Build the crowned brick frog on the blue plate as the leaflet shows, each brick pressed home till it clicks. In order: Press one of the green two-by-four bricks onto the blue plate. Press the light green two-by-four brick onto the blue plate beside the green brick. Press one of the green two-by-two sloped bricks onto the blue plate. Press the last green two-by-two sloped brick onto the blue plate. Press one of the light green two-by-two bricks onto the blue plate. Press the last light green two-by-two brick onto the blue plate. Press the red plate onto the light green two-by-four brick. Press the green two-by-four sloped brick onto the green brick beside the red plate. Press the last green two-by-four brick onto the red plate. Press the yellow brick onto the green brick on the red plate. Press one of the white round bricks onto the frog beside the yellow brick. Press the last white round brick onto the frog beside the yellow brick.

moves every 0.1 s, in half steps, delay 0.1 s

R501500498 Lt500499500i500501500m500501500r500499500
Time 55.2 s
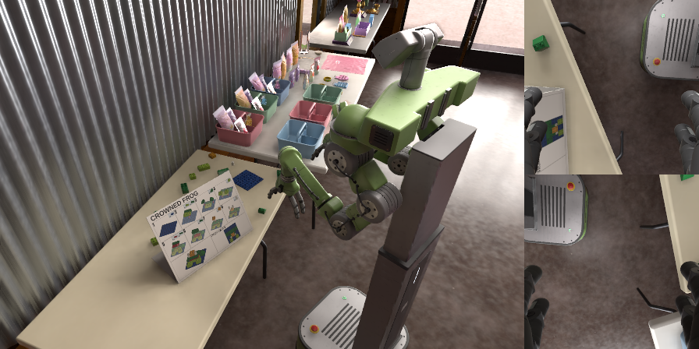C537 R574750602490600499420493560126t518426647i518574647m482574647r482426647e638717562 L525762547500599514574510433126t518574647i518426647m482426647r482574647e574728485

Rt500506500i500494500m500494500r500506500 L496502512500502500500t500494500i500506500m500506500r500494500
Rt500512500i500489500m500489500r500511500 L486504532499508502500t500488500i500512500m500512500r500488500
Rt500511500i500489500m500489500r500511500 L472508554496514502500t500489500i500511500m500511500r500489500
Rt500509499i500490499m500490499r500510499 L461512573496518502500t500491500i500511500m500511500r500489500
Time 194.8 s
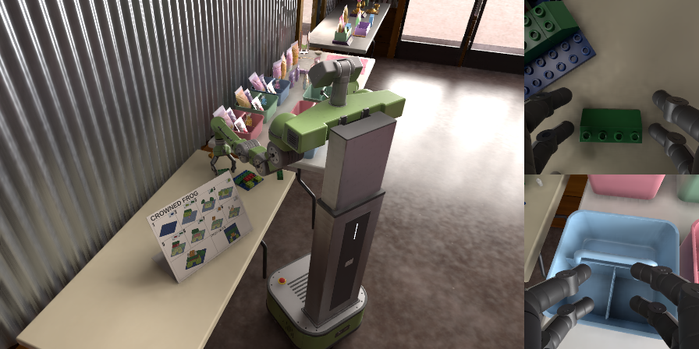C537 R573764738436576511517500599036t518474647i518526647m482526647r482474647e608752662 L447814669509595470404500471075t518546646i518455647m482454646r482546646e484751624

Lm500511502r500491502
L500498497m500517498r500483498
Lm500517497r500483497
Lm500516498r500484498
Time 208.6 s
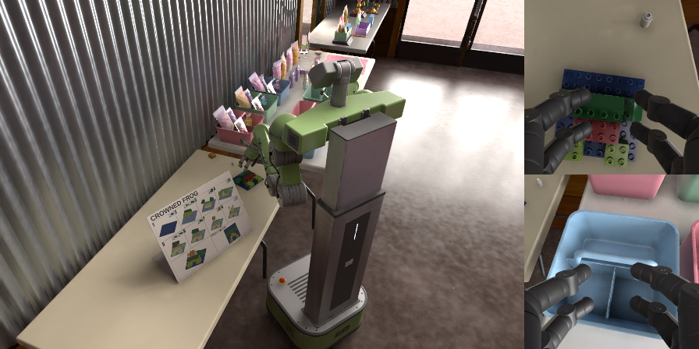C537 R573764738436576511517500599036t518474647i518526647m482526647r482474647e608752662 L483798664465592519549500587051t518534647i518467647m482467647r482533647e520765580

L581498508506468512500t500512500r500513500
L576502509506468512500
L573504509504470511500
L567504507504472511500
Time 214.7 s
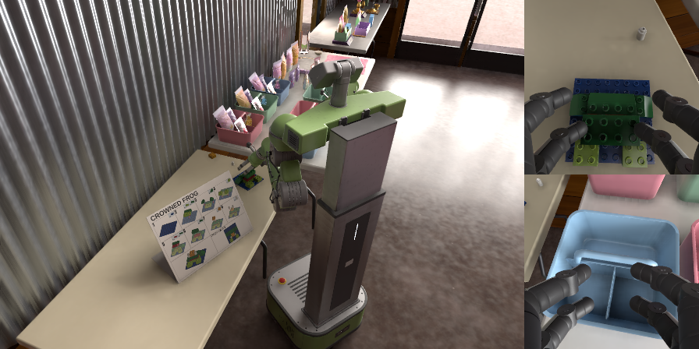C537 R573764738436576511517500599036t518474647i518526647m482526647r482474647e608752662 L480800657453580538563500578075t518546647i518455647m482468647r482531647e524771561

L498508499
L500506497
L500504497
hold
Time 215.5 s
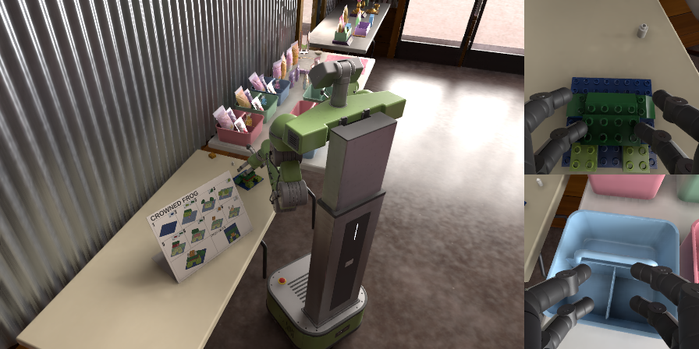C537 R573764738436576511517500599036t518474647i518526647m482526647r482474647e608752662 L479801657453580538563500578075t518546647i518455647m482468647r482531647e524772561

L500528497
L500536497
L500544497
L498540496
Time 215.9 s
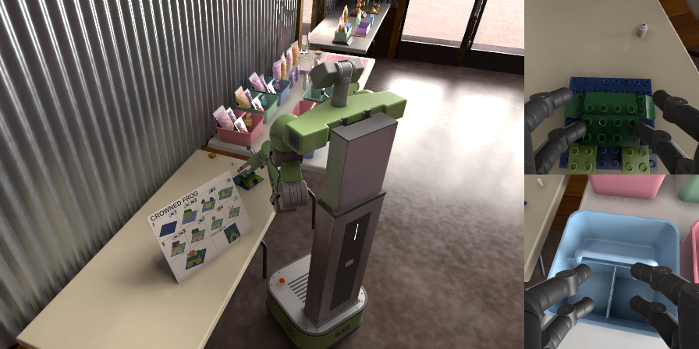C537 R573764737436576511517500599036t518474647i518526647m482526647r482474647e608752663 L479802658452579539563500578075t518546647i518455647m482466646r482530646e524773561

L499538494
L498528493
L499516494
L499508494
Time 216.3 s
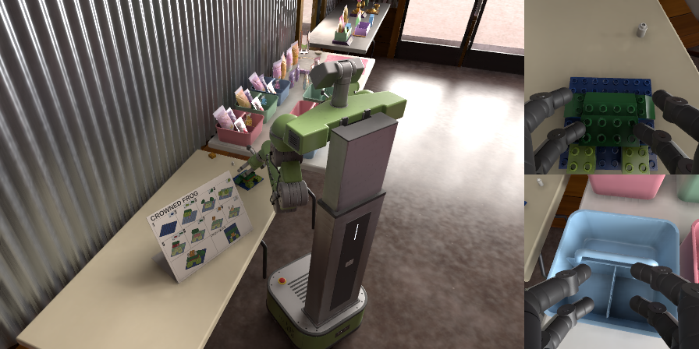C537 R573765737436576511517500599036t518474647i518526647m482526647r482474647e608752663 L479802658453579538563500578075t518546647i518455647m482466646r482531646e524773561

L499500494
hold
L500500497
L500500497
hold
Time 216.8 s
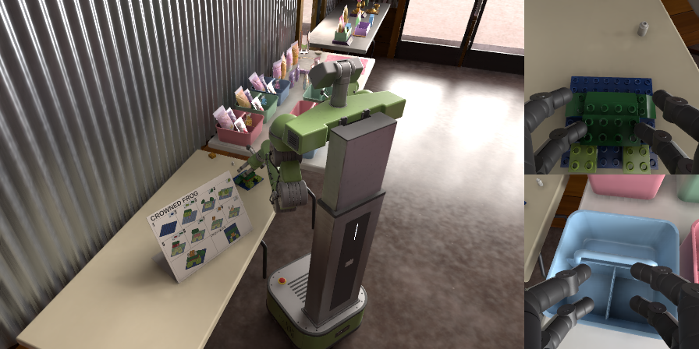C537 R573764738436576511517500599036t518474647i518526647m482526647r482474647e608752663 L479802657453580538563500578075t518546647i518455647m482468646r482531646e524772561

Lm500491500r500509500
Lm500483501r500517501
hold
Lm500485499r500516499
Lm500497499r500504499
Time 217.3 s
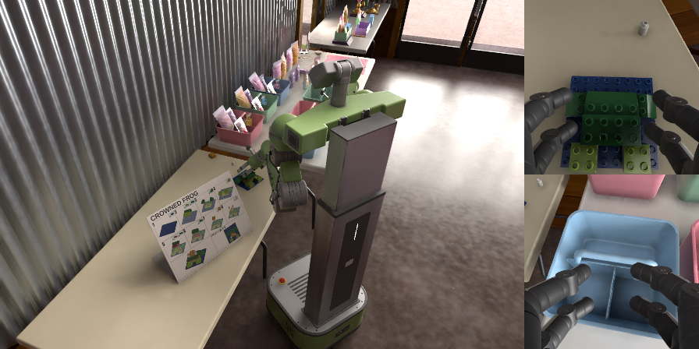C537 R573764738436576511517500599036t518474647i518526647m482526647r482474647e608752663 L479802657453580538563500578075t518546647i518455647m482454647r482545647e524772561

Lm500502499r500499499
Lm500504500r500496500
Lm500503500
hold
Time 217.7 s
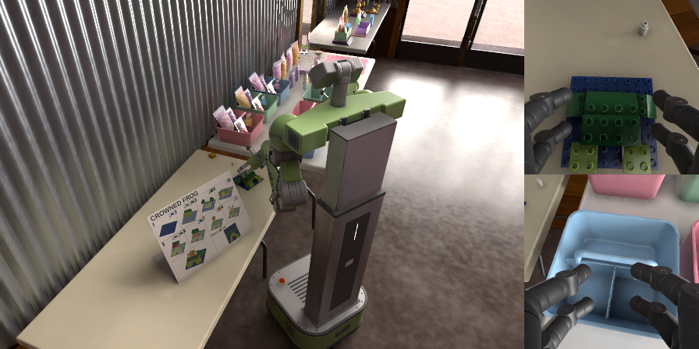C537 R573764738436576511517500599036t518474647i518526647m482526647r482474647e608752662 L479802657453580538563500578075t518546647i518455647m482453646r482547646e524772561

Lr500499500
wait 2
L494482505m500501500
L484466515t500493500i500510499m500511500r500489500
L465466534t500498500i500502500m500503500r500498500
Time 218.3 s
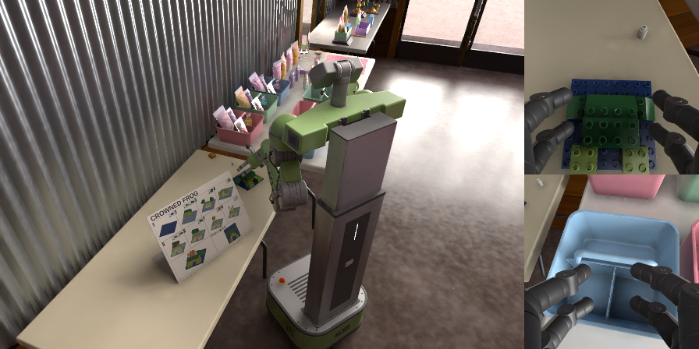C537 R573764738436576511517500599036t518474647i518526647m482526647r482474647e608752662 L478800658453580538563500578075t518546647i518455647m482454646r482546647e524772562

L448478551500502500500t500495500i500507500m500507500r500493500
L434488563502502501500t500501500i500498500m500498500r500501500
L429496569502502501500r500501500
L429502569502502501500t500501500
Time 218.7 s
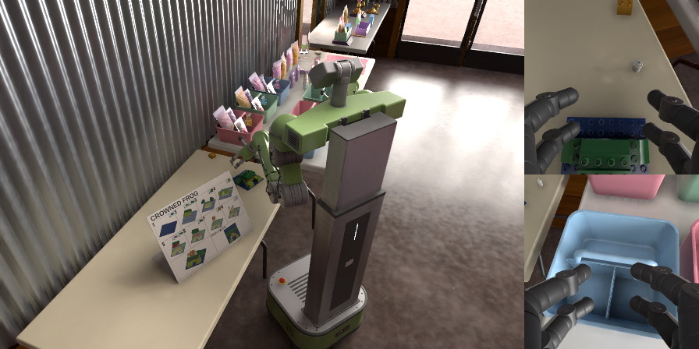C537 R573764738436576511517500598036t518474647i518526647m482526647r482474647e608752662 L465796672453580538564500577067t518542647i518459647m482459647r482541647e518770579

L429504569503502502500
L429506569503502502500
L429506569503504502500
L431506566
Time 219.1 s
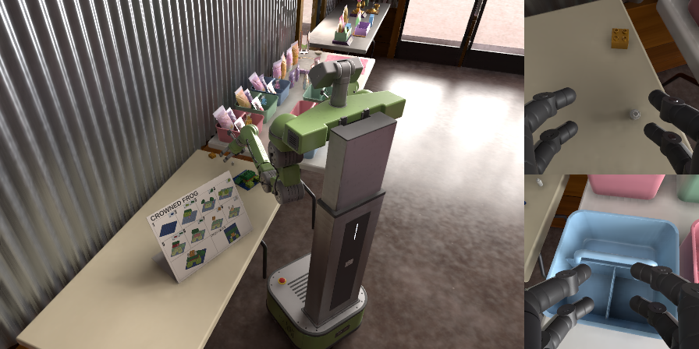C537 R573764738436576511517500598036t518474647i518526647m482526647r482474647e608752662 L451797686453579539564500577068t518542647i518458647m482458646r482542647e512769591

L435506564
L440506560503502502500
L445506554
L451506546
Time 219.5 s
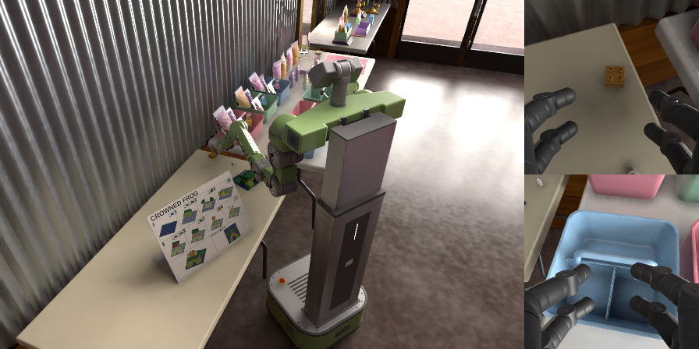C537 R573764738436576511517500598036t518474647i518526647m482526647r482474647e608752662 L437799700453579540565501576068t518542647i518458647m482458646r482542647e503764605

L456504542
L463504537502502501500
L467502531
L474502525
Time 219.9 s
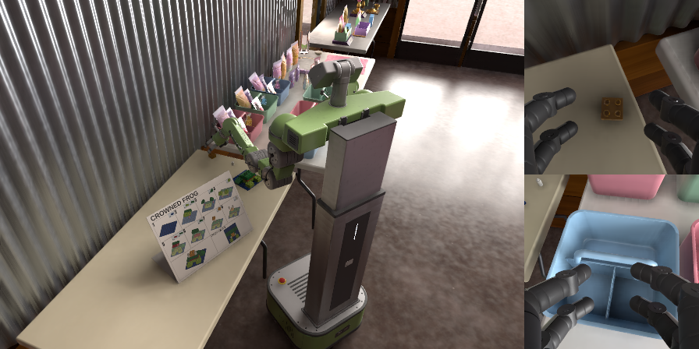C537 R573764738436576511517500598036t518474647i518526647m482526647r482474647e608752662 L427800709453578541566501575068t518542647i518458647m482458646r482542647e494757616

L480502520
L485502514
L490500507502502501500
L495498504
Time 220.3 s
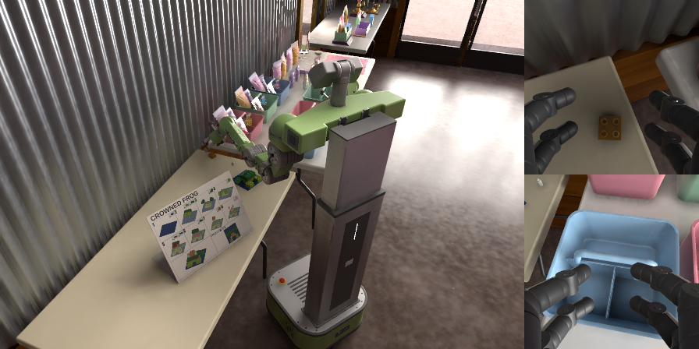C537 R573764738436576511517500598036t518474647i518526647m482526647r482474647e608752662 L424800713453578541566501575068t518542647i518458647m482458646r482542647e492755620

hold
hold
hold
L499514494t500494500i500506500m500506500r500494500
L500532493503498500500t500489500i500511500m500511500r500489500
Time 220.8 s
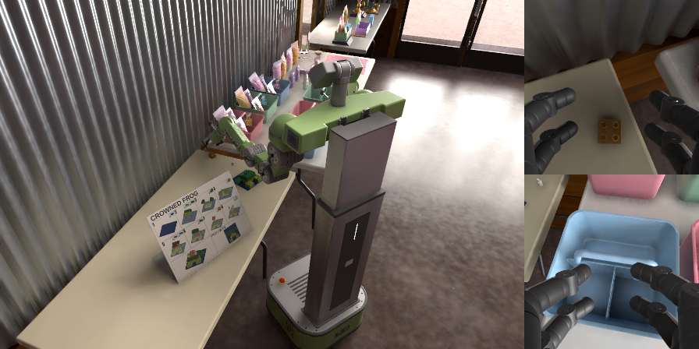C537 R573764738436576511517500599036t518474647i518526647m482526647r482474647e608752662 L424800714453578542567501574068t518542647i518458647m482458646r482542647e491754620

L500540493t500499500i500502500m500502500r500498500
L501536496500500500500t500491498i500513498m500513498r500487498
L500526497t500497500i500502500m500502500r500498500
L500518497t500495500i500504500m500504500r500496500
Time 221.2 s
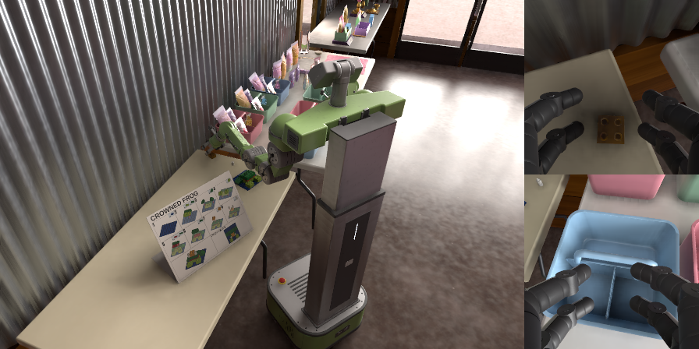C537 R573764738436576511517500599036t518474647i518526647m482526647r482474647e608752662 L423808713453577542566500575053t518535646i518466646m482466646r482534646e492757619

Lt500492499i500512498m500512498r500488498
Lt500482495i500526492m500526492r500474492
Lt500501501i500498501m500498501r500502501
Lm500489503r500511503
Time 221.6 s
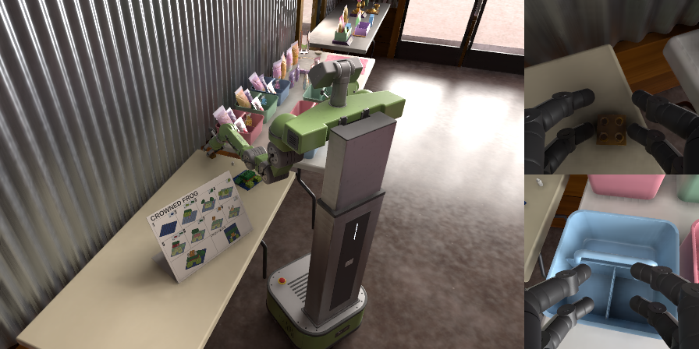C537 R573764738436576511517500599036t518474647i518526647m482526647r482474647e608752662 L423810713453577542566500575018t518519644i518486642m482484642r482515643e492758619

L501500498
Lt500503500
Lm500510500r500490500
Lm500515497r500485497
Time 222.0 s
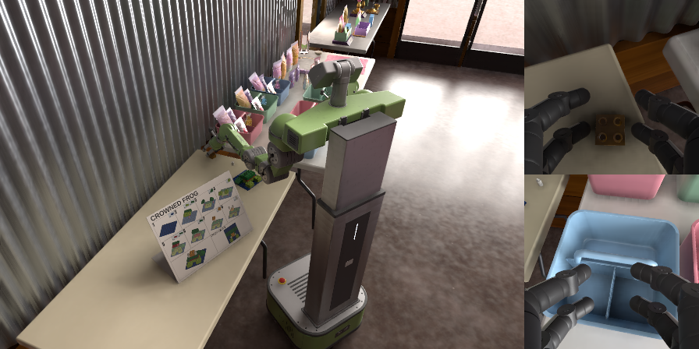C537 R573764738436576511517500599036t518474647i518526647m482526647r482474647e608752662 L424810713453578542566500575043t518529647i518471647m482471647r482529647e492758620

Lm500516495r500484495
Lm500516494r500484494
Lm500515494r500485494
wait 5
L510482487
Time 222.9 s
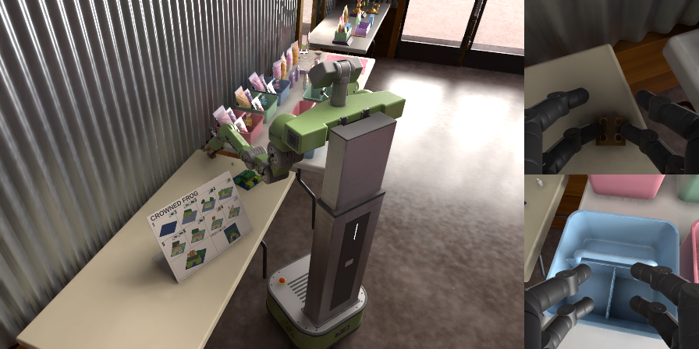C537 R573764738436576511517500599036t518474647i518526647m482526647r482474647e608752662 L424810713453578542566500575043t518529646i518471647m482482645r482517645e492758620

L522466474
L538458459500498500500
Re499502502 L551458448e537516453
L562466436500498500500
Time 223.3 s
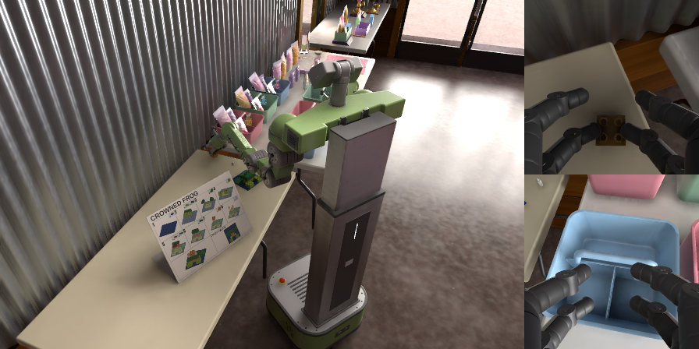C537 R573764738436576511517500599036t518474647i518526647m482526647r482474647e608752662 L428805708452577542566500575043t518529646i518471647m482482645r482517645e495760614

L568476431
L572484426
L572480426500498500500
L572482426
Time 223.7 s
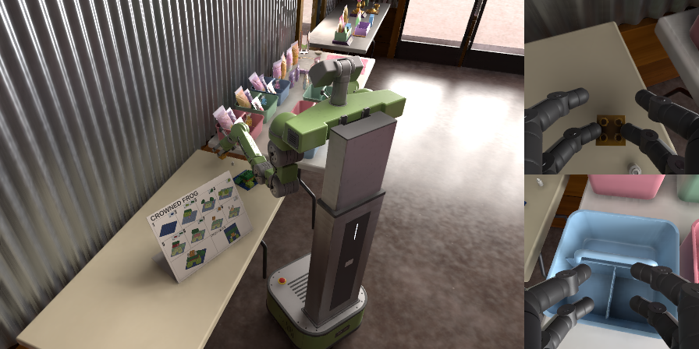C537 R573764738436576511517500599036t518474647i518526647m482526647r482474647e608752662 L444798693452577542566500575043t518529646i518471647m482482645r482517645e508767596

L572482426
L570482430498498499500
L567482433
L562484436
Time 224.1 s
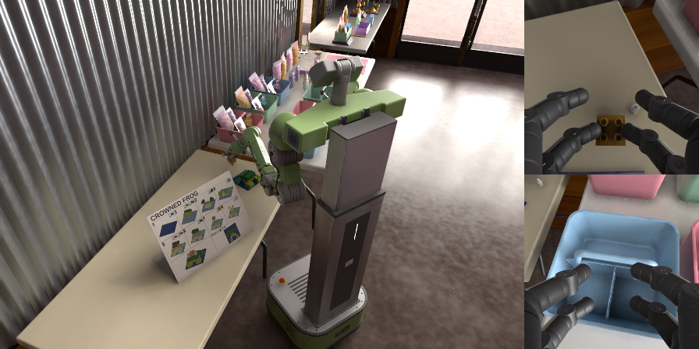C537 R573764738436576511517500599036t518474647i518526647m482526647r482474647e608752662 L459794678452577542565500576043t518529646i518471647m482482645r482517645e517770581

L557486440500498500500
L552490446
L545494453
L538502459
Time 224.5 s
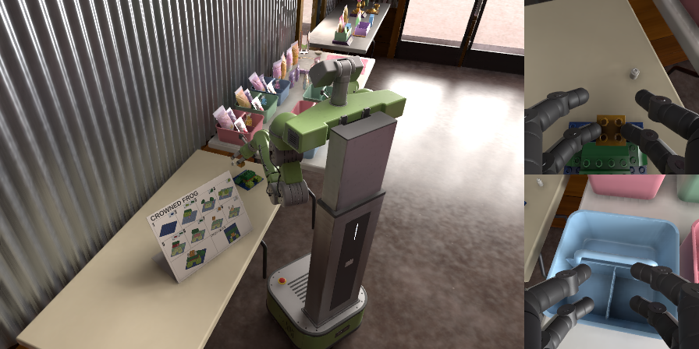C537 R573764738436576511517500599036t518474647i518526647m482526647r482474647e608752663 L470792667451577542564499577043t518529646i518471647m482482645r482517645e521770571

L535506463
L527510470498498499500
L519512477
L515510484
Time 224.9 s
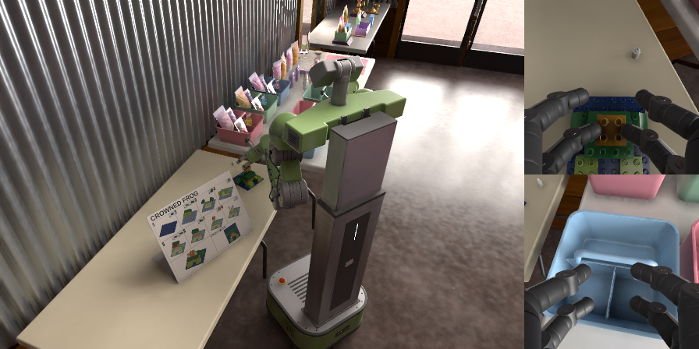C537 R573764738436576511517500599036t518474647i518526647m482526647r482474647e608752663 L478793659451577541564500577043t518529646i518471647m482482645r482517645e524771562

L510508487
L506504492
hold
hold
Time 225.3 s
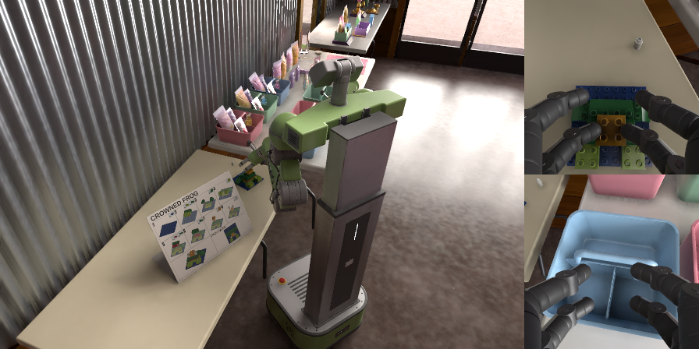C537 R573764738436576511517500599036t518474647i518526647m482526647r482474647e608752663 L479795657451577541563500577043t518529646i518471647m482482645r482517645e524771560

hold
L498502499
L498506499
L501510498
L501508498
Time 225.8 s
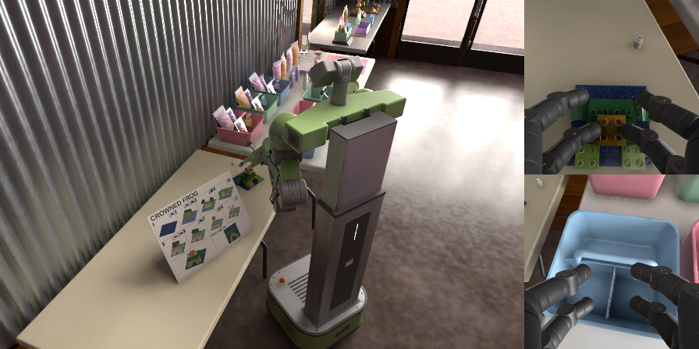C537 R573764738436576511517500599036t518474647i518526647m482526647r482474647e608752663 L479796657451577540563500577043t518529646i518471647m482482645r482517645e524771560

L500504497
L500502497
hold
hold
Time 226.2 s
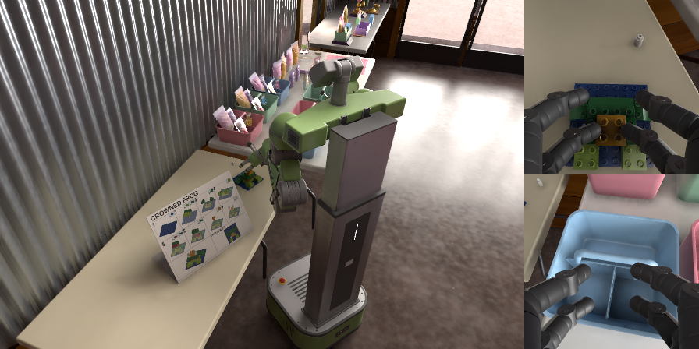C537 R573764738436576511517500599036t518474647i518526647m482526647r482474647e608752663 L479797657451577541563500577043t518529646i518471647m482482645r482517645e524771560

L500508497
L500514497
L500520497
L500528497
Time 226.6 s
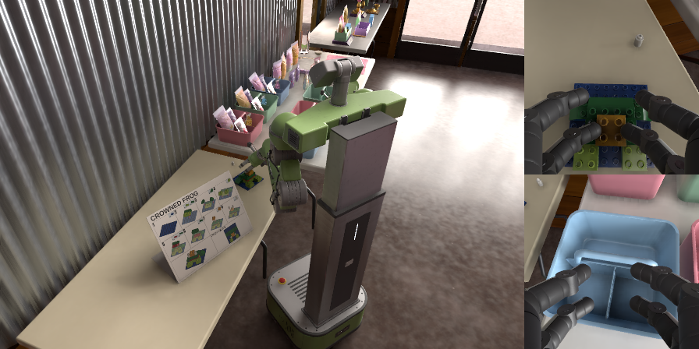C537 R573764738436576511517500599036t518474647i518526647m482526647r482474647e608752663 L479797657451577541563500577043t518529646i518471647m482482644r482517645e524772559

L498524499
L500522497
L500510497
L500500497
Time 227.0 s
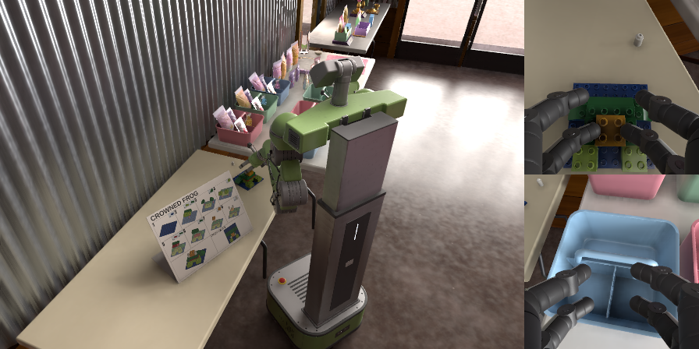C537 R573764737436576511517500599036t518474647i518526647m482526647r482474647e608752663 L479798657451577541563499577043t518529646i518471647m482482644r482517644e524772559

L500498497
L500498497
hold
L500498497
